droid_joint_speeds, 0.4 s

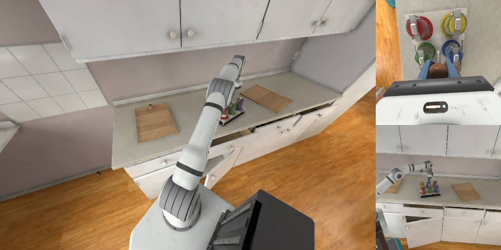R joints 81 55 41 0 84 -153, 171 -712 162, -1 1 -100, 95 -32 -1, 37. Torso joints 507. Base. Head -55 46. Camera -30 84 655, 40 -57 -72, -82 -57 0

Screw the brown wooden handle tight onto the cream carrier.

[0.00, 0.01, 0.04, 0.00, -0.05, 0.00, 0.74, 0.000, 0.000, 0.000, 0.000, 0.00, 0.00]
